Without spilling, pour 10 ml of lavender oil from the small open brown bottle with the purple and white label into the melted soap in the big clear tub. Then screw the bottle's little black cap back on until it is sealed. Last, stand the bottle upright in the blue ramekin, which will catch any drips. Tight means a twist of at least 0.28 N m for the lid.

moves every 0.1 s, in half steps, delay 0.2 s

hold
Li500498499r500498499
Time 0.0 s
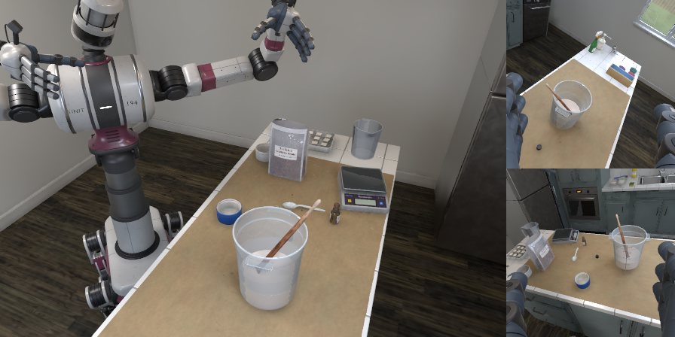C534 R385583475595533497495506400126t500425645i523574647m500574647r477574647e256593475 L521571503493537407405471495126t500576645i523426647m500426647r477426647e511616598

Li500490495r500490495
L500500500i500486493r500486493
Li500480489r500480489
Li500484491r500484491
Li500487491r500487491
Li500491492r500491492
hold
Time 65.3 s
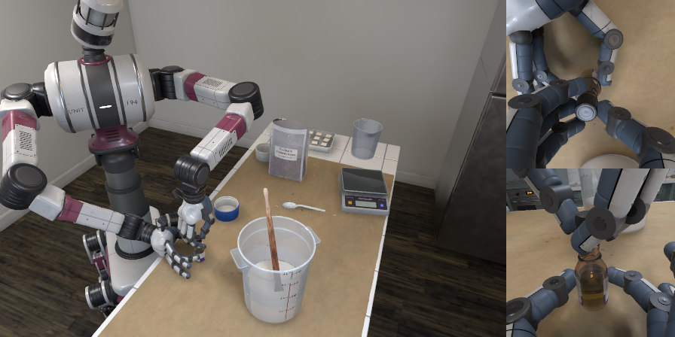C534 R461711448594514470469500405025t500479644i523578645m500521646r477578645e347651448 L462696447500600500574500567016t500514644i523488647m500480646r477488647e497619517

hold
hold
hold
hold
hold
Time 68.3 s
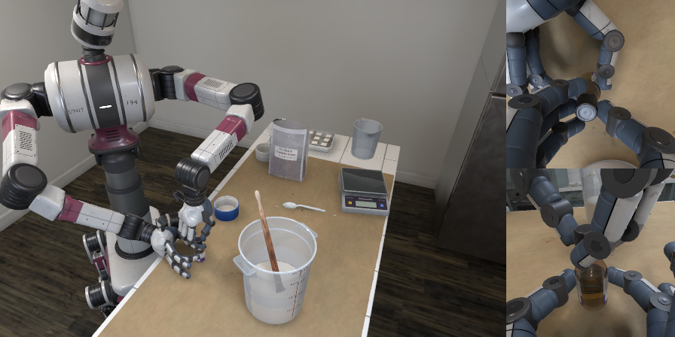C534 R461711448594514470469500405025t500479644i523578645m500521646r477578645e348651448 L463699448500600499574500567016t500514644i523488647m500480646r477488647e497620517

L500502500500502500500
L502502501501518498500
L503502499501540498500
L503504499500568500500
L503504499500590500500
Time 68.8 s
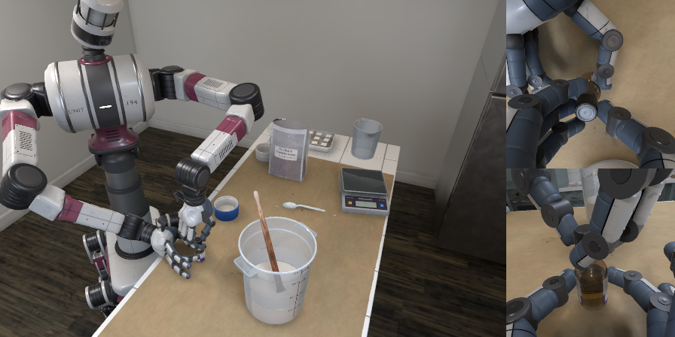C534 R461711448594514470469500405025t500479644i523578645m500521646r477578645e348651448 L463699448500600499577500563016t500514644i523488647m500480646r477488647e497620517

L503502499501600498500
L502504496501602498500
L502504496501602498500
L501504498501602498500
L501504498501602498500
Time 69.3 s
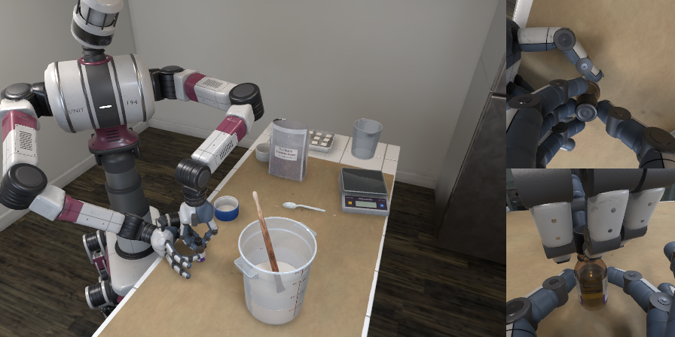C534 R461711448594514470469500405025t500478644i523578645m500521646r477578645e348651448 L463699447500600499600500490016t500514644i523488647m500480646r477488647e497621517

L501504498501602498500
L501504498500602500500
L501504498500602500500
L498504499500602500500
L498504499499602497500
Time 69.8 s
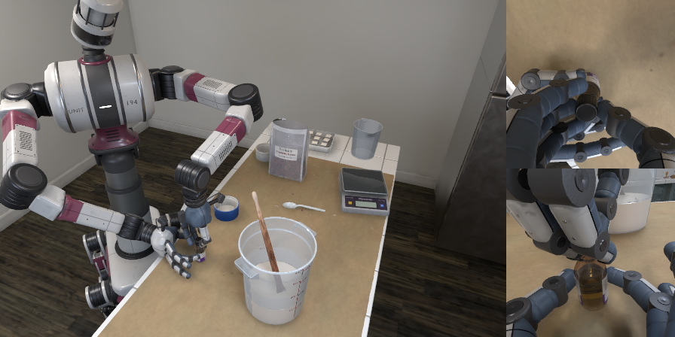C534 R461711448594514470469500405025t500478644i523578645m500521646r477578645e348651448 L463699447500600500551500414016t500514644i523488647m500480646r477488647e497621516

L498504499498602499500
L498504499500602500500
L500504500500602500500
L500502500500602500500
L499502502500602500500
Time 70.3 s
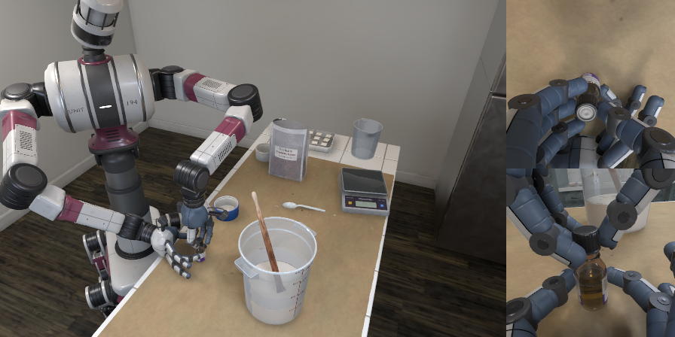C534 R461711448594514470469500405025t500478644i523578645m500521646r477578645e348651448 L462699446500600500462500408016t500514644i523488647m500480646r477488647e496621516

L497504501498602499500
L499502502498602499500
L499502502500602500500
L499502502500602500500
L499502502500602500500
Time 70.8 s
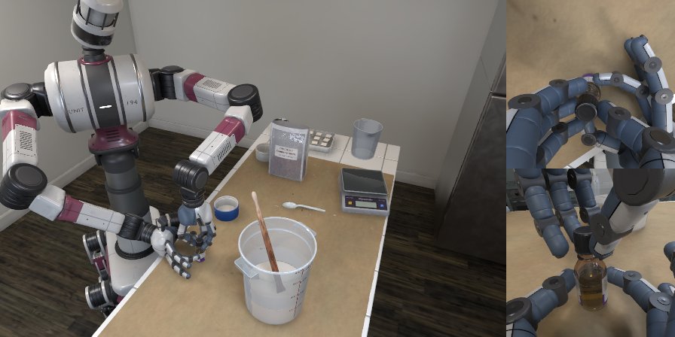C534 R461711448594514470469500405025t500478644i523578645m500521646r477578645e348651448 L462699447500600499403500476016t500514644i523488647m500480646r477488647e496621516

L501502503500602500500
L502502501500602500500
L502502501500602500500
Rt500524489m500467484 L502500501500602500500
L502500501500602500500
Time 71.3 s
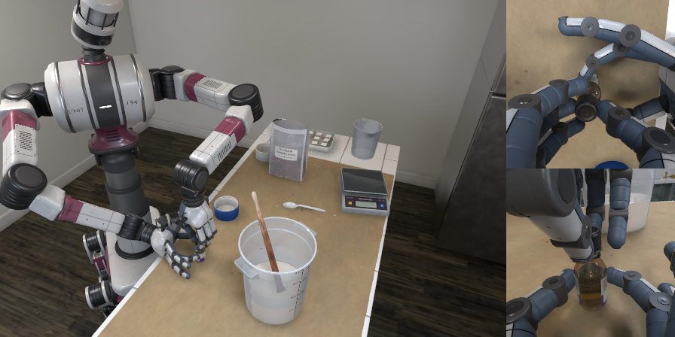C534 R461711448594514469469500405025t500478645i523578645m500520645r477578645e348651448 L462699447500600500423500563017t500514644i523488647m500480646r477488647e497621516

L502502501500602500500
L502502501500602500500
L502502501501596498500
L503502499501562498500i500501499
L503502499500526500500r500501500
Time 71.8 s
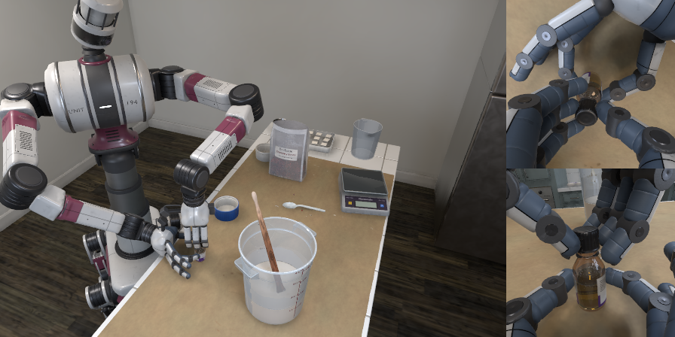C534 R461711448594514469469500405024t500477645i523578645m500519644r477578645e348652448 L462699448500600499504501600013t500513643i523488647m500482646r477488647e497621517

Lr500502500
hold
hold
Lr500502498
hold
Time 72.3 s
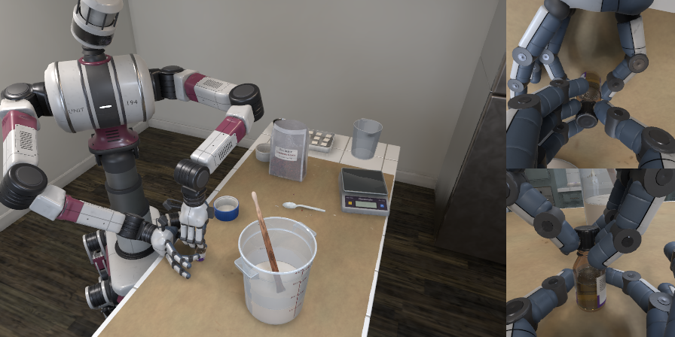C534 R461711448594514469468500405024t500477645i523578645m500519644r477578645e348652448 L462699448500600500531500595012t500512643i523489646m500483645r477488647e497621517

hold
hold
hold
hold
hold
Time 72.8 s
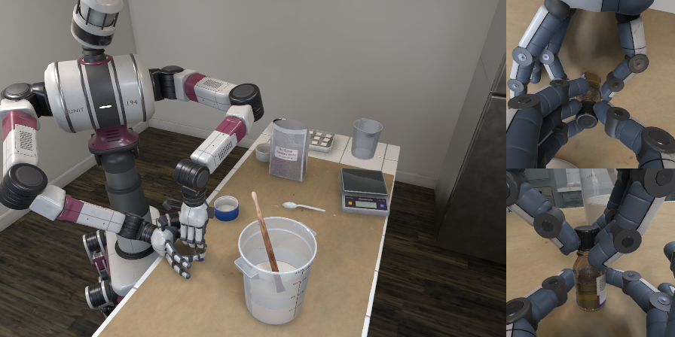C534 R461711448594514469468500405024t500477645i523578645m500519644r477578645e348652448 L462699448500600500531500595012t500512643i523489646m500483645r477488646e497621517

hold
hold
hold
hold
hold
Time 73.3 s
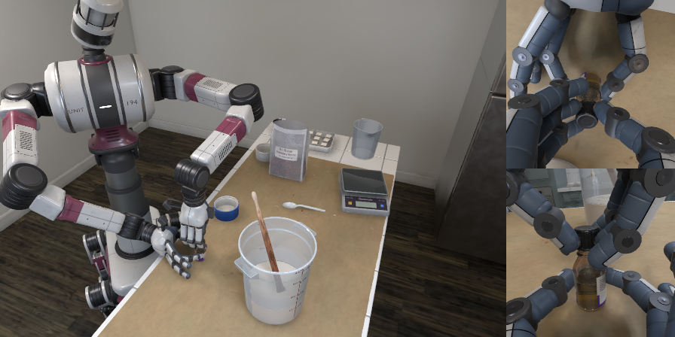C534 R461711448594514469468500405024t500477645i523578645m500519644r477578645e348652448 L462699448500600500531500595012t500512643i523489646m500483645r477488646e497621517

hold
hold
hold
hold
hold
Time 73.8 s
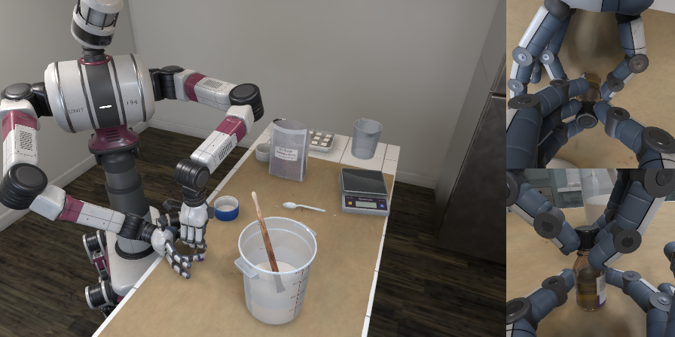C534 R461711448594514469468500405024t500477645i523578645m500519644r477578645e348652448 L462699448500600500531500595012t500512643i523489646m500483645r477488646e497621517

hold
hold
hold
hold
R498502499500486500500 L500502500500488500500
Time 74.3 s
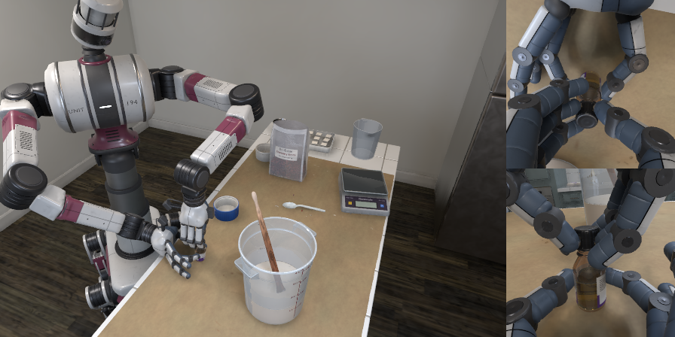C534 R461711448594514469468500405024t500477645i523578645m500519644r477578645e348652448 L462699448500600500531500595012t500512643i523489646m500483645r477488646e497621517

R499500497500474500500 L498502499500476500500
R497500496500466500500 L497502501500468500500
R498500495500462500500 L497502501500466500500
R500500496500458500500 L497502501500462500500
R501500494500460500500 L496502500500462500500
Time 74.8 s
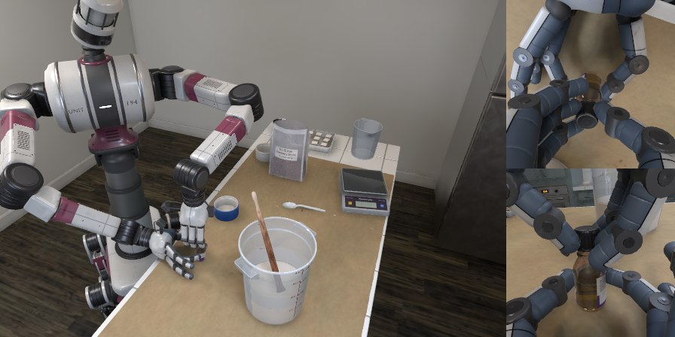C534 R461711447597514483482500402024t500477645i523578645m500519644r477578645e345650447 L462699448500600500516500599012t500512643i523489646m500483645r477488646e497621517

R500502496500464500500 L496502500500468500500
R501500498500470500500 L497502501500474500500
R501500498500478500500 L497502501500482500500
R500500500502484501500 L497502501502490501500
L500502500502496501500
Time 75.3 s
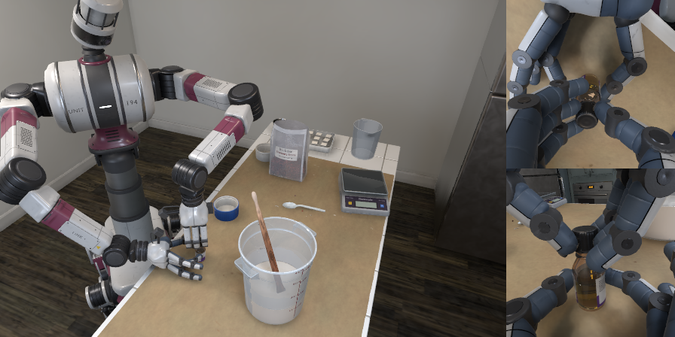C534 R461711447598514514514500401024t500477645i523578645m500519644r477578645e349646447 L461699448501600499484501599012t500512643i523489646m500483645r477488646e497620516

L500502500
R500500500500498500500
hold
hold
hold
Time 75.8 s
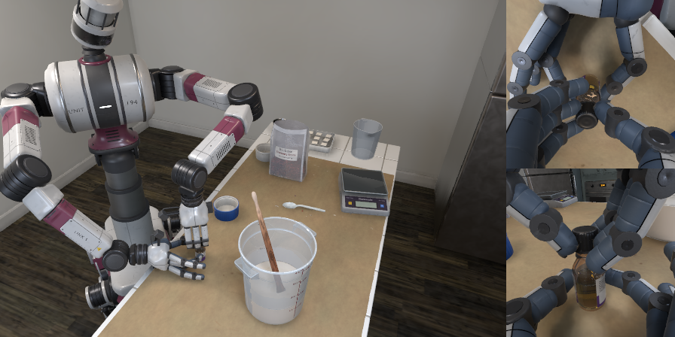C534 R461711447597514520521501402024t500477645i523578645m500519644r477578645e352644448 L461699448500600500479500598012t500512643i523489646m500483645r477488646e496620516

hold
hold
L500504500
L500508500
hold
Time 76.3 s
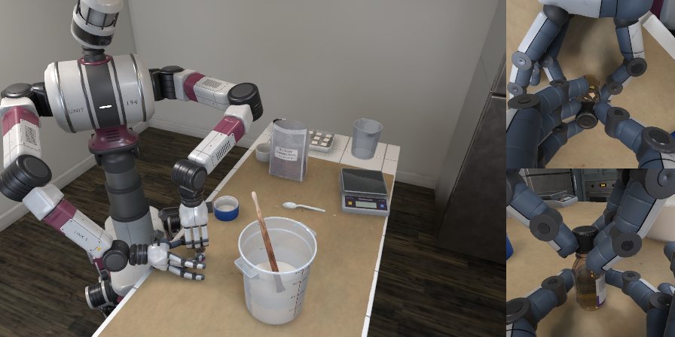C534 R461711447597514520521500402024t500477645i523578645m500519644r477578645e352644448 L461699448500600500479500598012t500512643i523489646m500483645r477488646e496620516

L502510501
L502510501500506500500
L501510503500512500500
L501510503502516501500
L503510504502520501500
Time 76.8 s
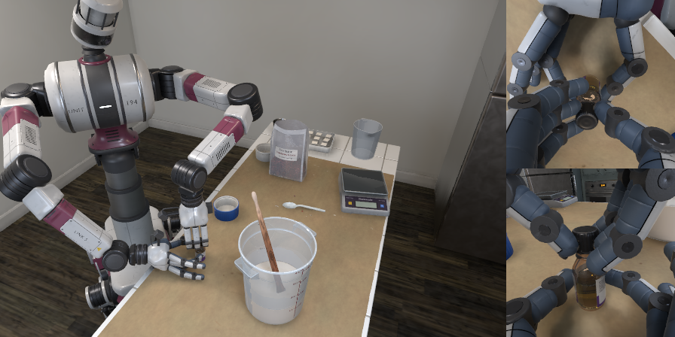C534 R461711447597514520520500402024t500477645i523578645m500519644r477578645e352644448 L461700448501600499480501598011t500512643i523489646m500483645r477488646e496620516

L503510504502522501500r500500501
L503512504500522500500r500500502
Rm500470487 L502512501500520500500r500502502
L504510502502522501500r500503501
L504510502502518501500r500503501
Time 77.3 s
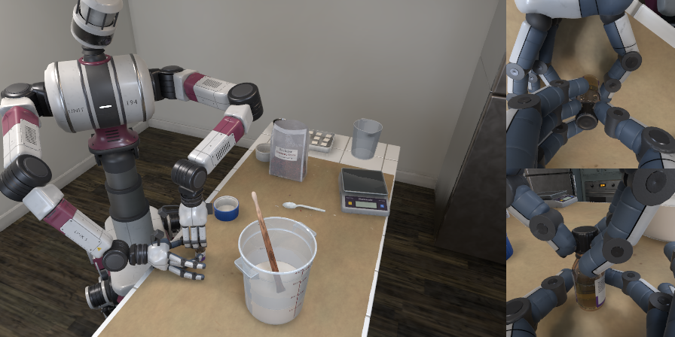C534 R461711447597514520520500402024t500476645i523578645m500518644r477578645e352644448 L461700448501600499495501600011t500512643i523489646m500483645r477488646e497620516

L501512503502514501500
R501500498500500500500 L501500498500498500500
hold
hold
hold
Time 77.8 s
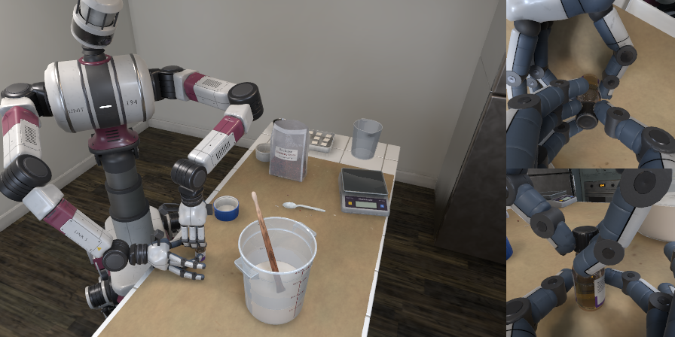C534 R461711447597514519519501402024t500476645i523578645m500518643r477578645e352645448 L461699448502600499504501600011t500512643i523489646m500484645r477489648e497620516

hold
R500502500
hold
hold
hold
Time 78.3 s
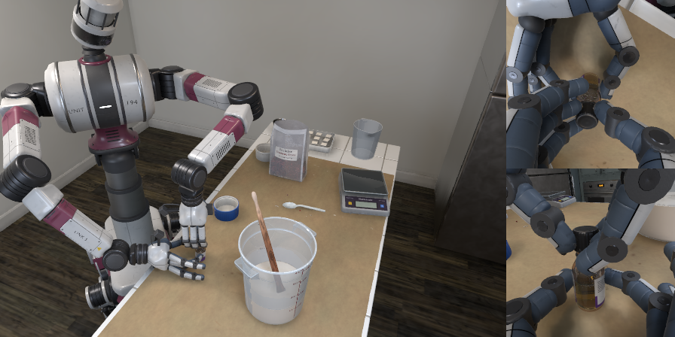C534 R461711447597514519519501402024t500476645i523578645m500518644r477578645e352644448 L461699448502600499502501600011t500512643i523489646m500484645r477489648e496620516

hold
hold
hold
hold
hold
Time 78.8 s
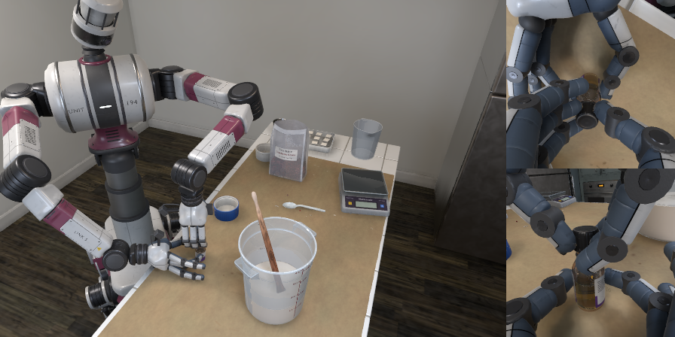C534 R461711447597514519519501402024t500476645i523578645m500518644r477578645e352645448 L461699448502600499502501600011t500512643i523489646m500484645r477489648e496620516

hold
hold
hold
hold
hold
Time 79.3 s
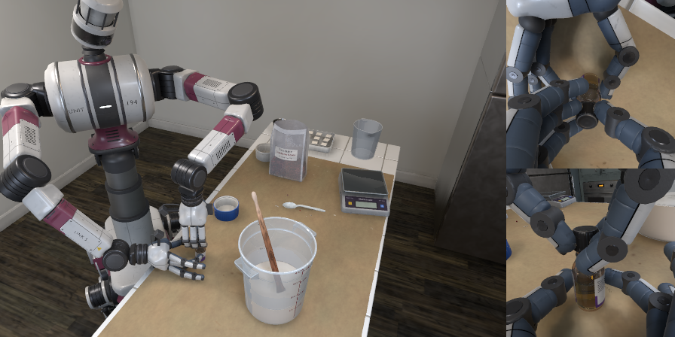C534 R461711447597514519519501402024t500476645i523578645m500518644r477578645e352645448 L461699448502600499502501600011t500512643i523489646m500484645r477489648e496620516

hold
hold
hold
hold
hold
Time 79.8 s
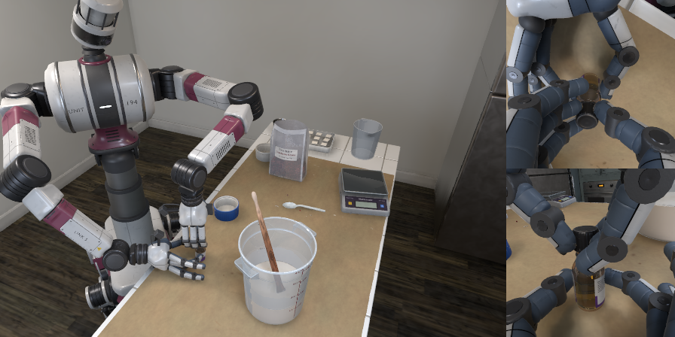C534 R461711447597514519519501402024t500476645i523578645m500518644r477578645e352645448 L461699448502600499502501600011t500512643i523489646m500484645r477489648e496620516

hold
hold
hold
Rt500526488m500471488
hold
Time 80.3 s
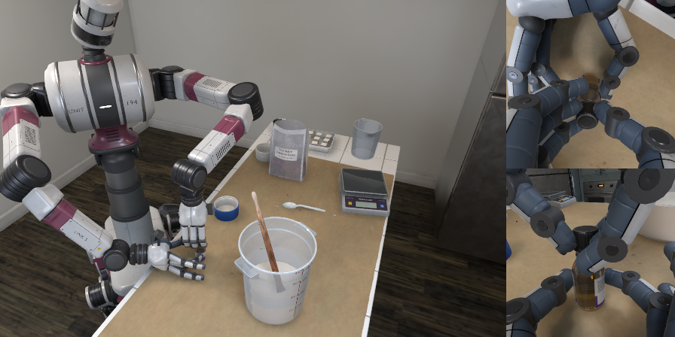C534 R461711447597514519519501402024t500476645i523578645m500518644r477578645e352645448 L461699448502600499502501600011t500512643i523489646m500484645r477489648e496620516

hold
hold
hold
hold
hold
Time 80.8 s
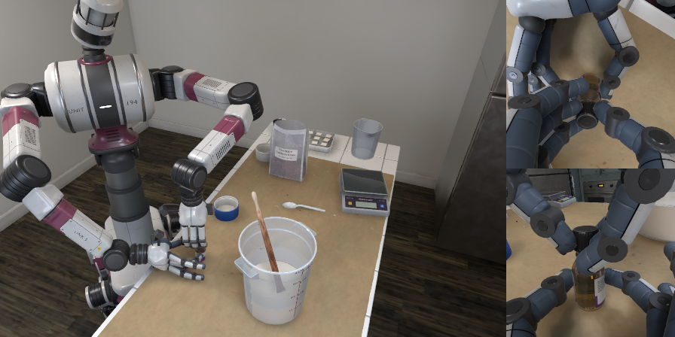C534 R461711447597514519519501402024t500476645i523578645m500518644r477578645e352645448 L461699448502600499502501600011t500512643i523489646m500484645r477489648e496620516

hold
hold
hold
hold
hold
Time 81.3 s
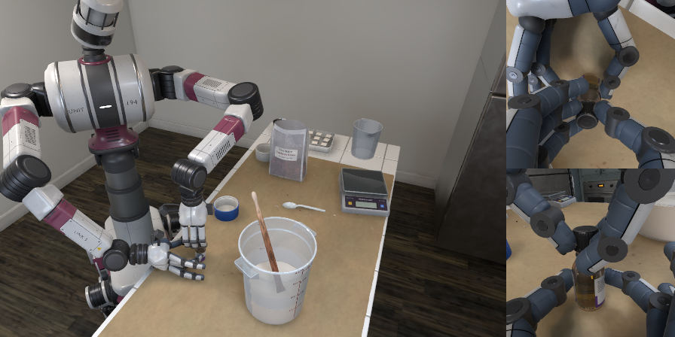C534 R461711447597514519519501402024t500476645i523578645m500518644r477578645e352645448 L461699448502600499502501600011t500512643i523489646m500484645r477489648e496620516

hold
hold
hold
hold
hold
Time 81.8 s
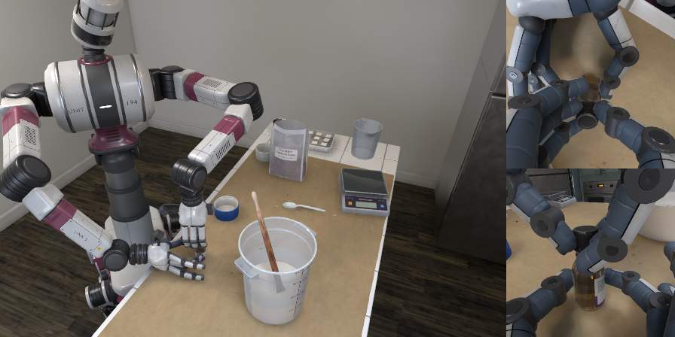C534 R461711447597514519519501402024t500476645i523578645m500518644r477578645e352645448 L461699448502600499502501600011t500512643i523489646m500484645r477489648e496620516

hold
hold
hold
hold
hold
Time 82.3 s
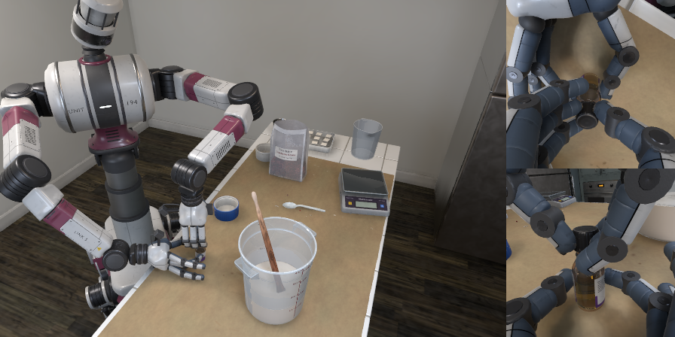C534 R461711447597514519519501402024t500476645i523578645m500518644r477578645e352645448 L461699448502600499502501600011t500512643i523489646m500484645r477489648e496620516

hold
hold
hold
hold
hold
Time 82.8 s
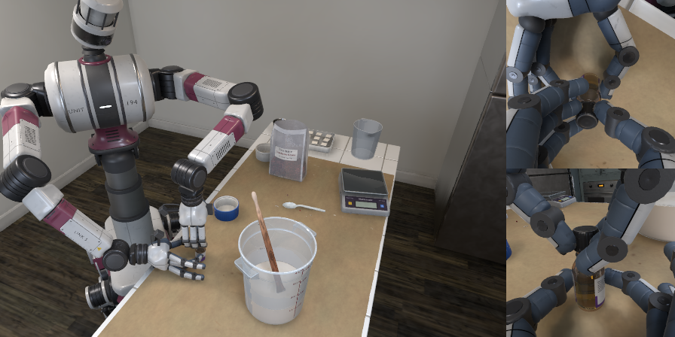C534 R461711447597514519519501402024t500476645i523578645m500518644r477578645e352645448 L461699448502600499502501600011t500512643i523489646m500484645r477489648e496620516

hold
Rt500527488m500472489
hold
hold
hold
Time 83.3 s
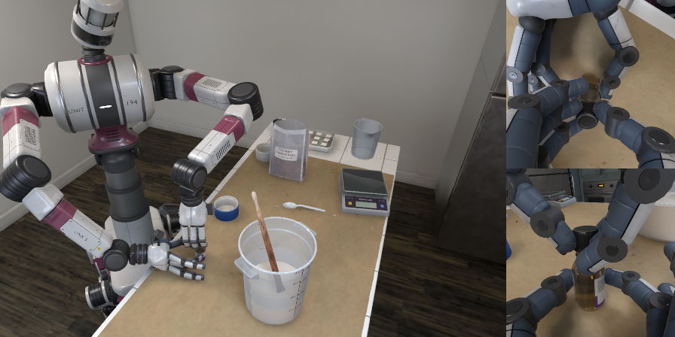C534 R461711447597514519519501402024t500476645i523578645m500518644r477578645e352645448 L461699448502600499502501600011t500512643i523489646m500484645r477489648e496620516

hold
hold
hold
hold
hold
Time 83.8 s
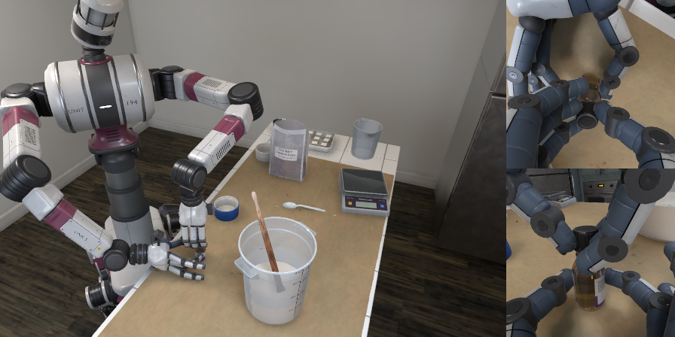C534 R461711447597514519519501402024t500476645i523578645m500518644r477578645e352645448 L461699448502600499502501600011t500512643i523489646m500484645r477489648e496620516

hold
hold
hold
hold
hold
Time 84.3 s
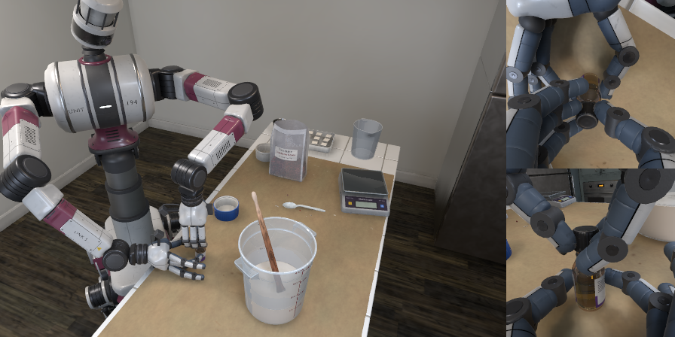C534 R461711447597514519519501402024t500476645i523578645m500518644r477578645e352645448 L461699448502600499502501600011t500512643i523489646m500484645r477489648e496620516

hold
hold
hold
hold
hold
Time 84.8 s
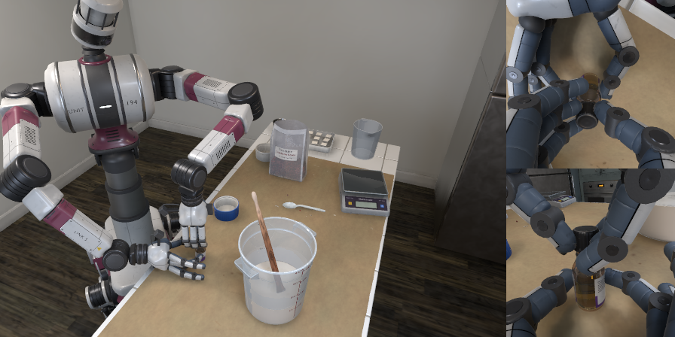C534 R461711447597514519519501402024t500476645i523578645m500518644r477578645e352645448 L461699448502600499502501600011t500512643i523489646m500484645r477489648e496620516

hold
hold
hold
hold
hold
